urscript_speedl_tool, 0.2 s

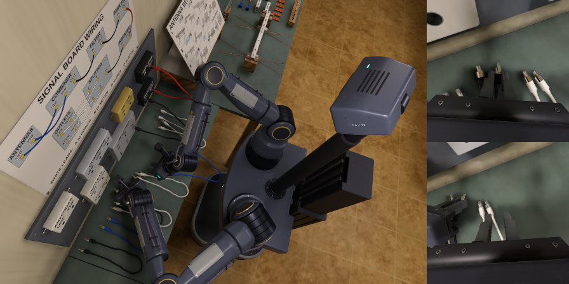R -85 1119 367, -57 81 15, 47 17 87, 21. L -192 1169 296, -40 82 42, 72 -1 69, 12. Base. Camera 1985, 14 91 40, 99 -15 0

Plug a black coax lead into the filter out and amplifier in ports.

speedl(in_tool([0.000, -0.010, 0.003, 0.00, 0.00, 0.00]), a=5) # right
rq_move(206) # right
speedl(in_tool([0.033, -0.007, -0.053, 0.00, 0.00, 0.00]), a=5) # left
rq_move(254) # left
set_base([0.000, 0.000, 0.00])
